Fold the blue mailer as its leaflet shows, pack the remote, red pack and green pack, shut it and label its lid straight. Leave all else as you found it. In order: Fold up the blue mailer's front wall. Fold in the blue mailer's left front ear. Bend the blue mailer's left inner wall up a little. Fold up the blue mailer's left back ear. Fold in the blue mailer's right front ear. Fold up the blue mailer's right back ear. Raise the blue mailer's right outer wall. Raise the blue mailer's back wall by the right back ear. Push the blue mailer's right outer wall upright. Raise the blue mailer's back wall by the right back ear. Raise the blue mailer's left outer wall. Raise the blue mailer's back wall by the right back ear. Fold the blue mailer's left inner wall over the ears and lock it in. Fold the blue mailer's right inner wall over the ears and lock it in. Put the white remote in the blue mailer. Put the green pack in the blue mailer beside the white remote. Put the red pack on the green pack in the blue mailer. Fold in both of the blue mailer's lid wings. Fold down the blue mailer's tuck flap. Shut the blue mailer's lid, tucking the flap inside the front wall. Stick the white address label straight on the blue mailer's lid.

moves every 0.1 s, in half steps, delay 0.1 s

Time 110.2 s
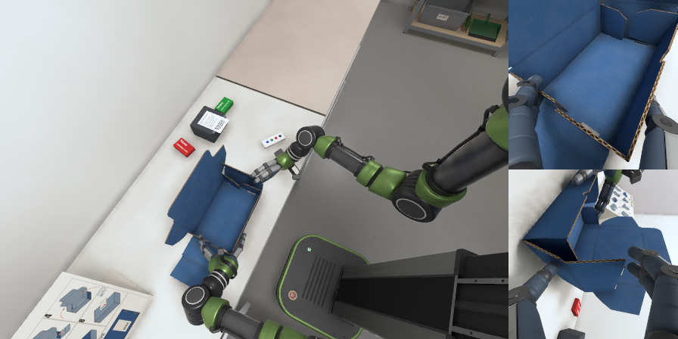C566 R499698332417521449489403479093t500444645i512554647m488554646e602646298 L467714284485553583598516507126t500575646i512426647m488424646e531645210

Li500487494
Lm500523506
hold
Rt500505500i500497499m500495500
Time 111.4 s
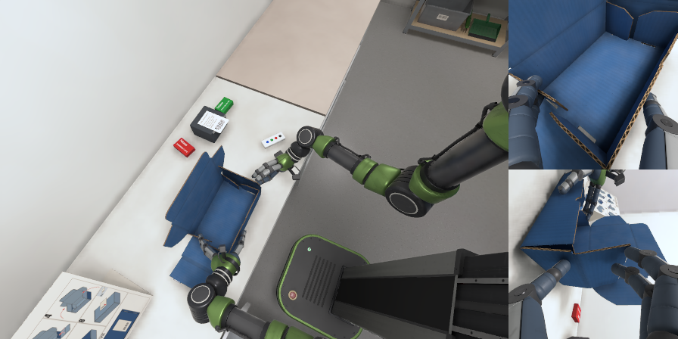C566 R499699333417508445496400492062t500461645i512550646m488530646e598647301 L467714286479553582598517514126t500576645i512426647m488425646e535646209

R500512500491500504500t500512500i500499500m500496500 Lm500525507
R500512500491500504500t500512499i500499500m500496500 Li500489495
R500512500t500503499i500495501
R498510499494500503500t500509497i500486501m500491498 Lt500497501
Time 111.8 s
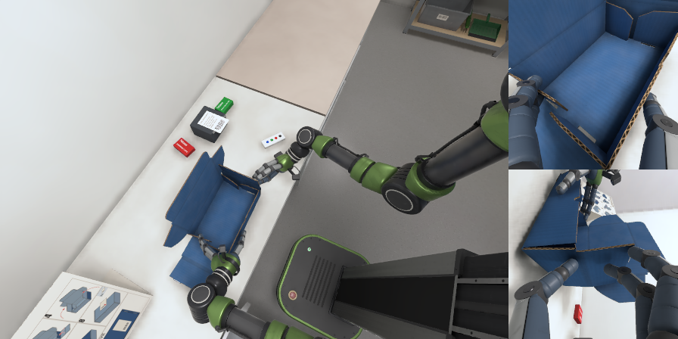C566 R499700333417503444498400497049t500472646i512554646m488521646e596647303 L467714286479553582597517514126t500576645i512425647m488425646e535646209

R498510499495500502500t500516494i500479500m500486495
R498510499495500502500t500520492i500477498m500484494 Lm500526506
R498510499t500517494i500482498
R500510500495500502500t500512497i500487498
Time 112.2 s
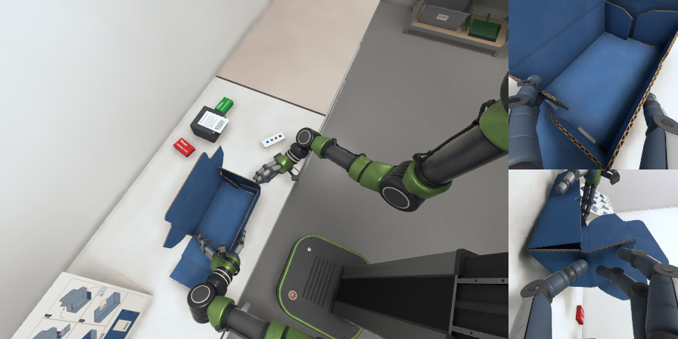C566 R499702333417500444500400500018t500487640i512536646m488508642e595647305 L466714286479553582597517514126t500575645i512425647m488425646e535646209

R500508500t500506500m500500501
Rt500497503i500499500m500505503
Rt500490505i500506501m500509503 Li500490494
Rt500482507i500497502m500513504
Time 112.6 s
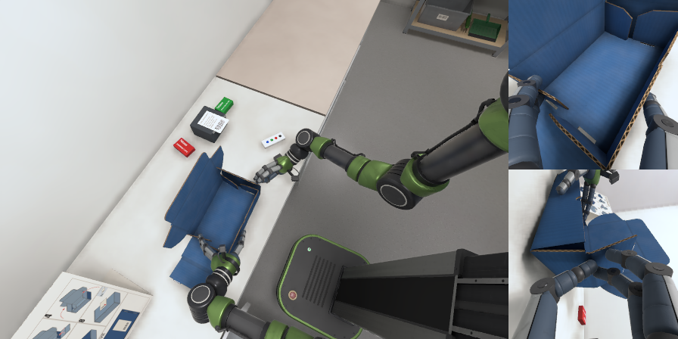C566 R499703334417498444500400502004t500495639i512525645m488507643e594647306 L466714286478553582597517515126t500575645i512425647m488426646e535646209

Rt500482507i500493502 Lm500526507
Rt500484505 L501500498500500500500
Rt500489503 Lt500497502
R501500498
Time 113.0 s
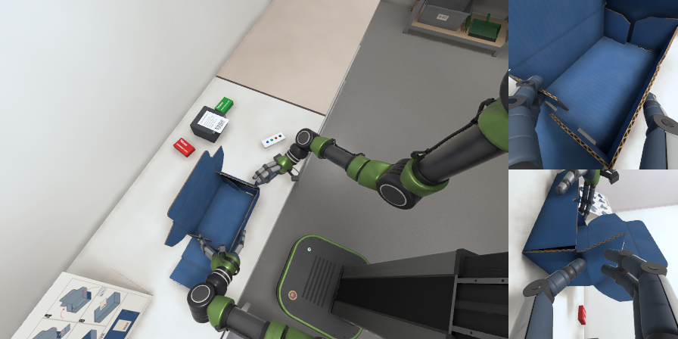C566 R499703334417498444501400502022t500480646i512521647m488518646e594647306 L466714286478553582597518514126t500575645i512427646m488427647e535646209

Li500492497m500516503
Rt500499500 Li500504502m500495499
Rt500502499 Li500509505m500488498
Rt500504499 Lt500499500i500509505m500485497
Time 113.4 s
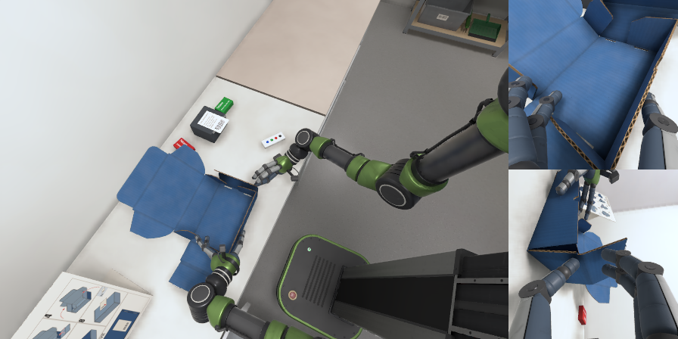C566 R498703334417498444500400502030t500472648i512519647m488519646e594647306 L466714286479553582597518514125t500574646i512416642m488447652e535646209

Rt500505499 Li500506503m500487496
Rt500505499 Lt500502499m500489496
Rt500504499 Lt500502499m500491496
Lm500493497
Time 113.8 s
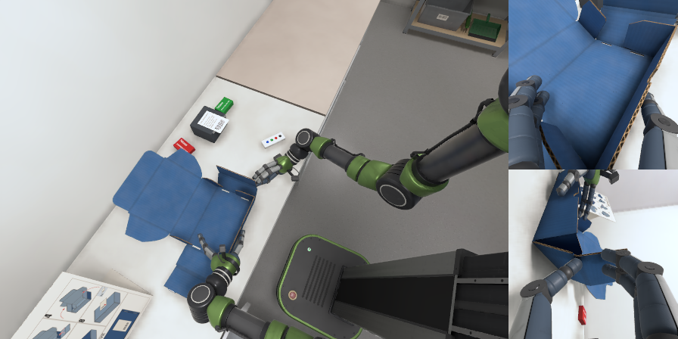C566 R499703334417498444500400502025t500477646i512519647m488519646e594647306 L466714286479553582597517514126t500573646i512425646m488430648e535646209

hold
hold
hold
R513498523t500499500i500502500m500503501 L512486495t500494500i500506500m500508501
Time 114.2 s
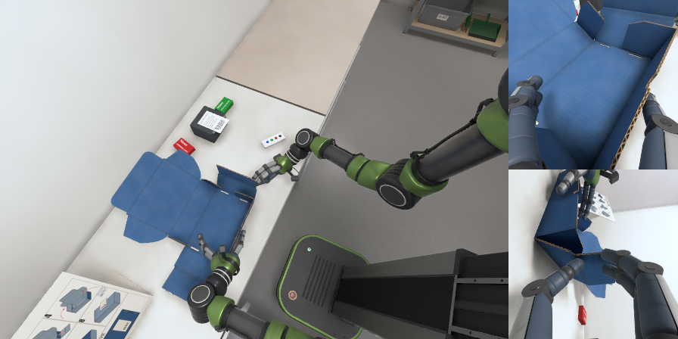C566 R499703334417498444500400502023t500479646i512519647m488519646e594647306 L466714286478553582597517515126t500575646i512426647m488423645e535646209

R524498547501500498500m500503500 L522470494t500488500i500512500m500515501
R534494571507498492500m500502500 L533450490501502503500i500512500m500514501
R536490581513496489500 L535436490503506504500t500490499i500511499m500512500
R520476572519490485500 L533428490504512509500t500490500i500511500m500512500
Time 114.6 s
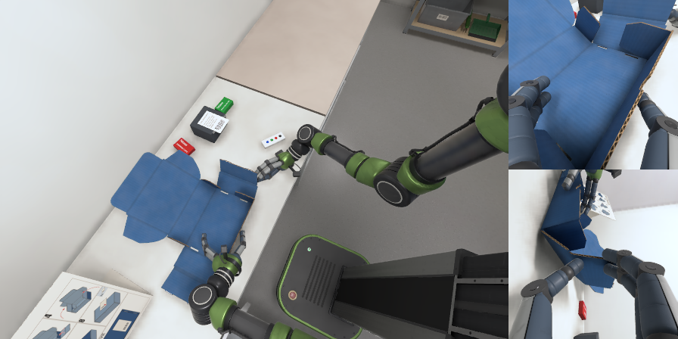C566 R501703339417500444499400502026t500478646i512521647m488521647e592647308 L469710285479553582597517514111t500564646i512437647m488436647e539646208

R498464558523486483500 L527432496506516515500t500489500i500511500m500512500
R472450544527482480500 L516444504503520520500t500489500i500512500m500512500
R455442533532478479500 L507460513504522522500t500489500i500512500m500512500
R444436524536476476500 L499470518503524524500t500489500i500512500m500512500
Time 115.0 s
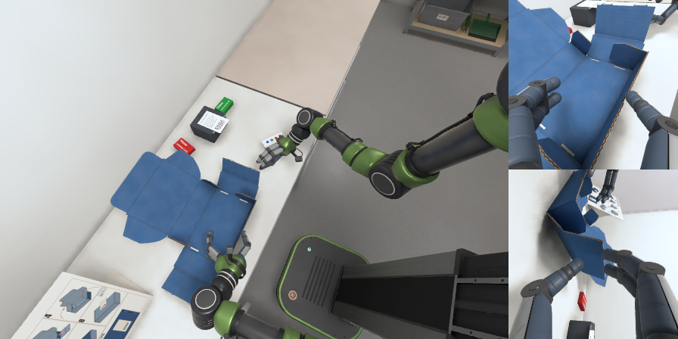C566 R502699350421513440491401490026t500478646i512521647m488521647e589646313 L473700284481550584597524508084t500552646i512450647m488450647e544647206

R437438516537476474500 L495478522502524526500t500489500i500512500m500512500
R433442507537478474500 L494484524502526526500t500489500i500512500m500512500
R428448498537480474500 L493490526501528528500t500488500i500512500m500512500
R426456489537480474500 L490494527502528530500t500488500i500512500m500512500
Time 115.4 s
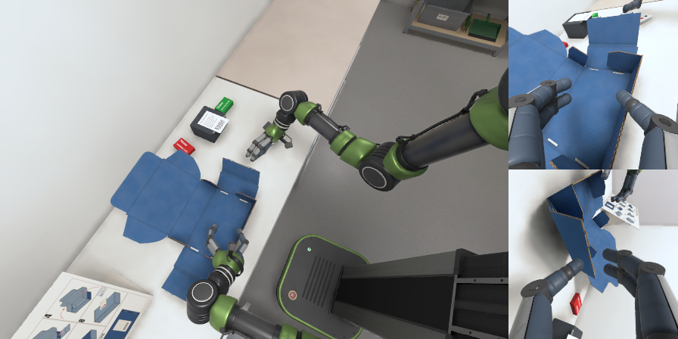C566 R493690353433535435480407470026t500478646i512521647m488521647e583645318 L473696288486547587593536496057t500538646i512465647m488465647e542647207

R424464484537480474500 L492498527502530530500t500487500i500511500m500511500
R424476477537482474500 L490502527502530530500t500491498i500507499m500507499
R423488470537482474500 L490506527502530530500t500497500i500503500m500503500
R422500463537484474500 L490508527501530532500t500494498i500504499m500504499
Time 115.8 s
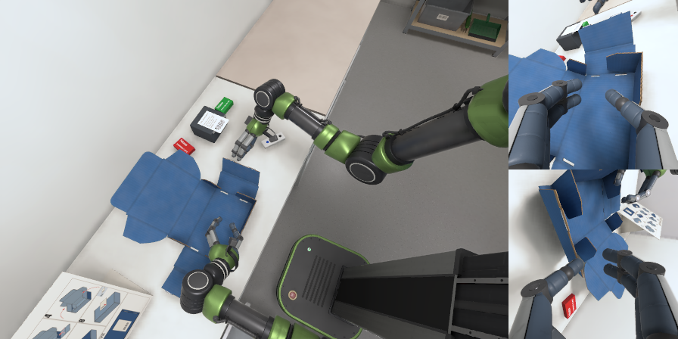C566 R482685351446557438472418450026t500478646i512521647m488521647e573642322 L471695292492545589584551482029t500524646i512478647m488477647e537646209

R424510459538484473500 L491512525501530532500t500488496i500509497m500509497
R427518454539484474500 L491514525501532532500t500498500i500502500m500502500
R428524452539484474500 L491516525501532532500t500504502i500497501m500497501
R432528449541484475500 L491516525501532532500
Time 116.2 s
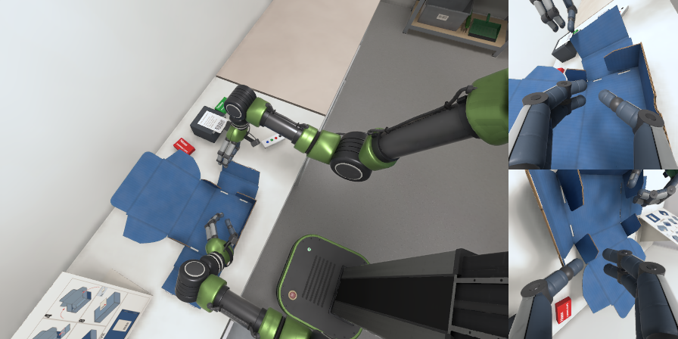C566 R470687346461575447467435432026t500478646i512521647m488521647e562639322 L469697297500543590570564469015t500516643i512484645m488483645e533645212

R436532450540486476500 L489518524501532532500
R444530452537486479500 L490520522501532532500
R455526457532488483500 L490522519501532532500
R471516470522492489500 L490522518502532530500
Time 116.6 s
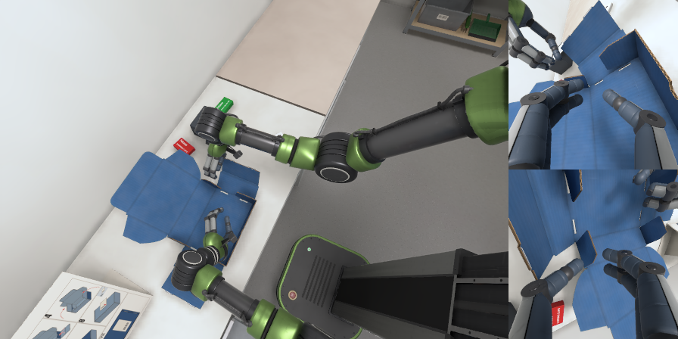C566 R460692338477589462465456417026t500478646i512521647m488521647e549633319 L468700301508543590551575459026t500522646i512479646m488479646e528644216

L490522518502532530500
R497502494505498498500 L490524518502532530500
L491524516501532532500
L491526513502532530500
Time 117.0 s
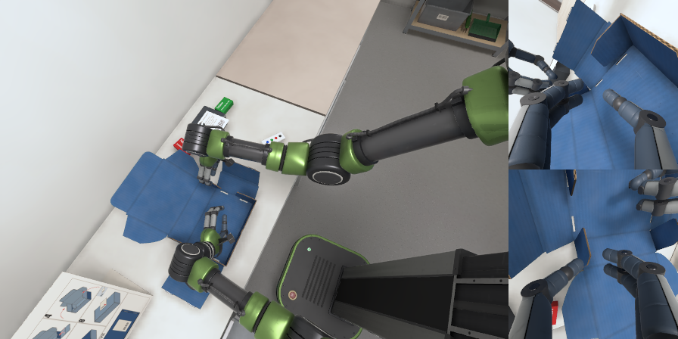C566 R456695335482594470466465412026t500478646i512521647m488521647e544631316 L466704304516544588530583453026t500522646i512479646m488479646e523642219

L490526510500532530500
L489528508501532528500
L490526506499530527500
L491528504499530527500
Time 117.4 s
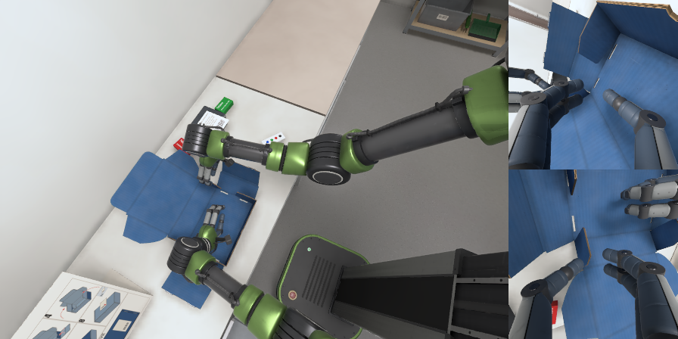C566 R456695335482594470467466412026t500478646i512521647m488521647e544631316 L464709306525547584505586450026t500522646i512479646m488479646e518640223

L493528505498528524500
L496538503497528523500
L499546502495528522500
L504552502492522519500
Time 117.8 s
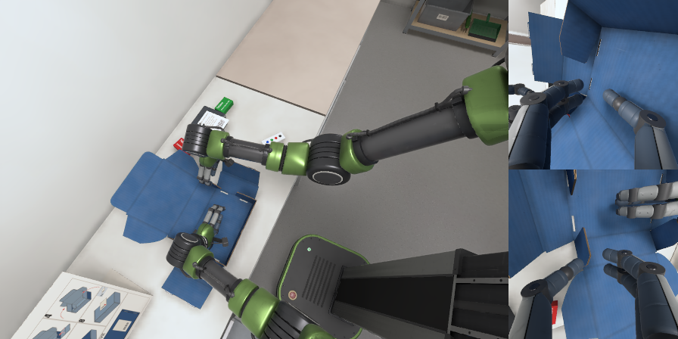C566 R456695335482594470467466412026t500478646i512521647m488521647e544631316 L463715306532552579486585450026t500522646i512479646m488479646e514638227

L504548502490516515500
L504534500493508510500
hold
Lt500508501
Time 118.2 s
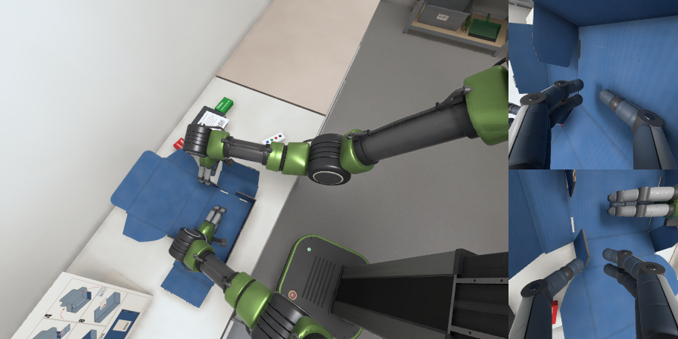C566 R456694335482594470467466412026t500478646i512521647m488521647e544630316 L463720307534559574474581447019t500515644i512479646m488479646e512636230

Lt500510501
Lt500512502
Lt500514502
Lt500516503
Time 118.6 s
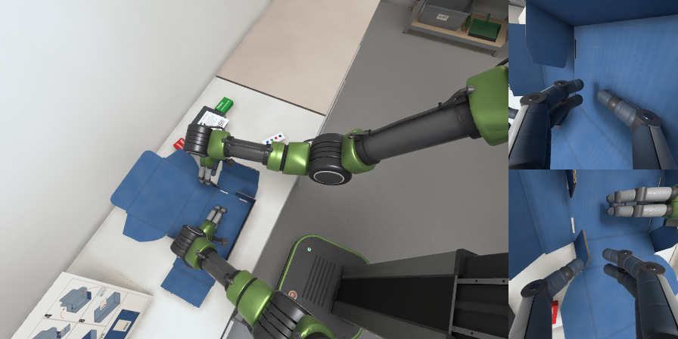C566 R456694335482594470467466412026t500478646i512521647m488521647e544630316 L463720307533561572473579445018t500514644i512479646m488479646e512636230

Lt500518503
R497502501 Lt500519503
Lt500521503
Lt500522503
Lt500523503
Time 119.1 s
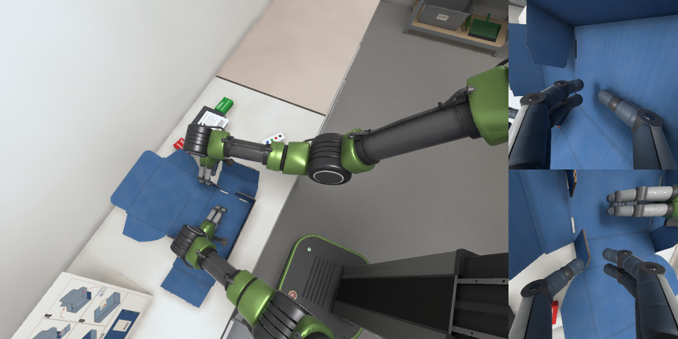C566 R456695335482594470467466412026t500478646i512521647m488521647e544630316 L463720307533561572473579446020t500516643i512479646m488479646e512636230

Lt500524503
Lt500525504
Lt500526504
Lt500527504
R496510500501500498500 Lt500528504
R493526501505500496500 Lt500529504
R491542500507502495500 Lt500531504
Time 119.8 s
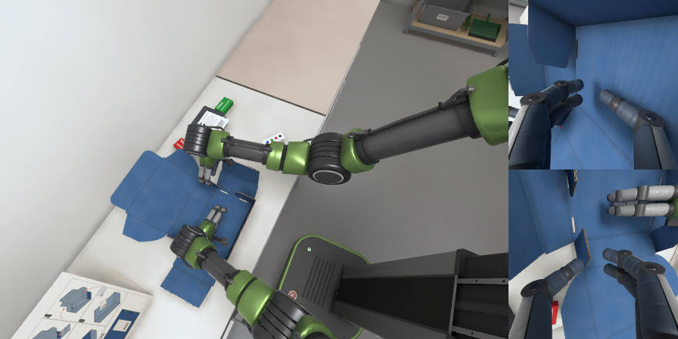C566 R456695335482594470467466412026t500478646i512521647m488521647e543630316 L463720307533560573473580446021t500517644i512479646m488479646e512636230

R491556500508502493500 Lt500532504
R494560499507502495500
R496560500506500497500 Lt500533503
R497548501 Lt500534503
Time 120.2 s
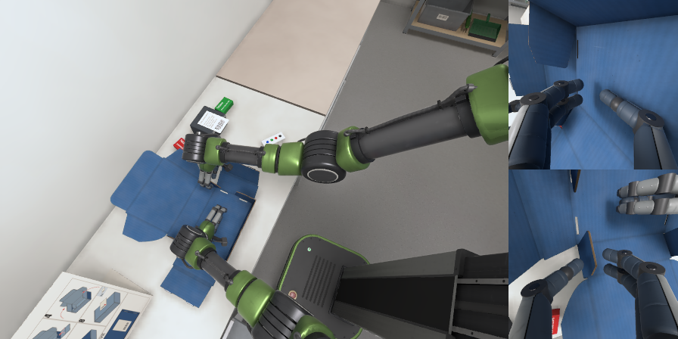C566 R455704335485595474465470411026t500478646i512521647m488521647e539627316 L463720307533560573474580446022t500518644i512479646m488479646e512636230

R500530500503500499500 Lt500535503
Lt500536503
Lt500536503
Lt500537503
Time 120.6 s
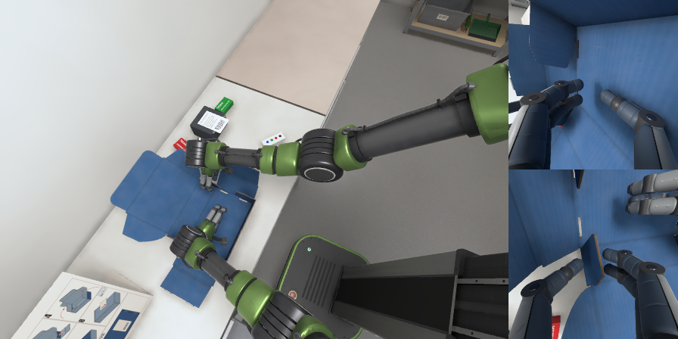C566 R455708335486596475465472411026t500478646i512521647m488521647e537625316 L463720307533559573474580447022t500518644i512479646m488479646e512636230

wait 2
R497502496507506495500t500506500i500494500m500495500
R495502493514512492500
R491502491520516488500t500506500i500494500m500495500
R492504489522518489500t500506500i500494500m500495500
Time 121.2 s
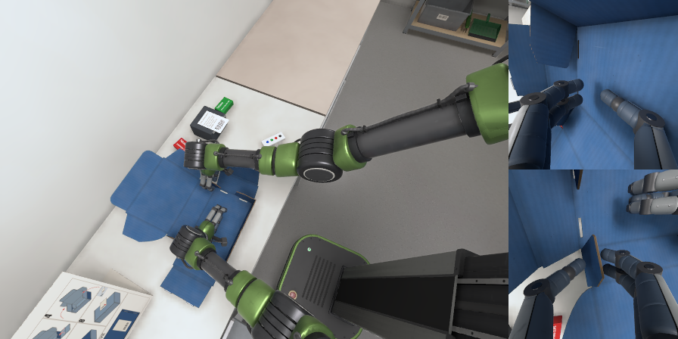C566 R455709335487597479462475411019t500482646i512517647m488518647e536624316 L463720307533559573474581447023t500519644i512479646m488479646e512636230

R491504491523518492500t500506500i500494500m500495500
R494504490522516494500t500506500i500494500m500495500
R496502495519512494500t500506500i500494500m500495500
R497500496514508496500t500506500i500494500m500495500
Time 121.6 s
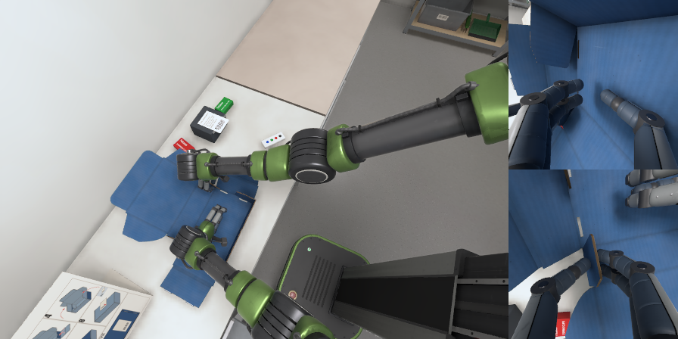C566 R454709334490599491453487413006t500489646i512510647m488513647e530620313 L463720307533559573474581447023t500519644i512479646m488479646e512636230

R500502500511506497500t500501499i500499499m500495500
R501502503508506498500m500495500
Rt500507497i500493497m500497498
Rt500516493i500487495m500492495
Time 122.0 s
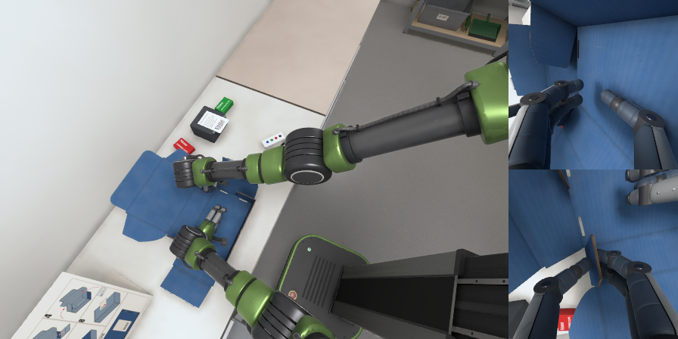C566 R454709334492600499449495414001t500490646i512509647m488508647e527617311 L463719307533559573474581447023t500519644i512479646m488479646e512636230

Rt500523488i500483492m500486492
Rt500523487i500481491m500484492
Rt500522488
Rm500483492
R499500497
R511502492502504505500
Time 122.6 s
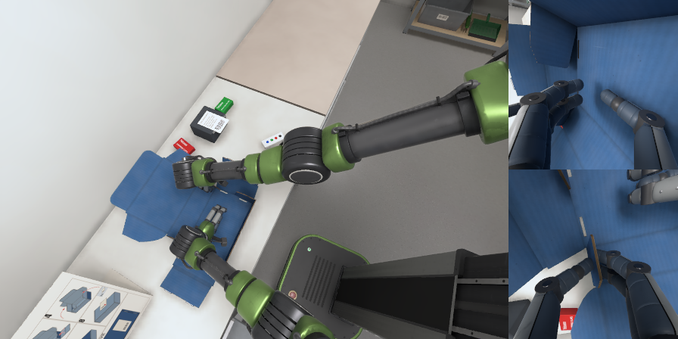C566 R454710334492600500448496415000t500494645i512508647m488508646e526616311 L463720307533559573474581447023t500519644i512479646m488479646e512636230

R526506485502508513500
R541510479505508521500
R551516478504508527500
R553522478502506530500
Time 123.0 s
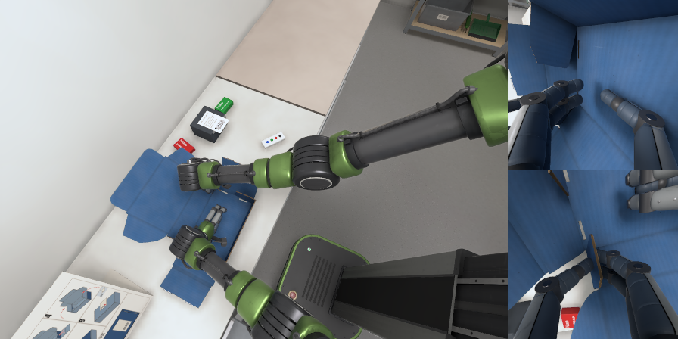C566 R457710332485599502445493417000t500494645i512508647m488508646e540628309 L462719307533559573474581447023t500519644i512479646m488479646e512636230

R550530479498504533500
R546536482498502533500
R541538483497502530500
R530530487497500521500
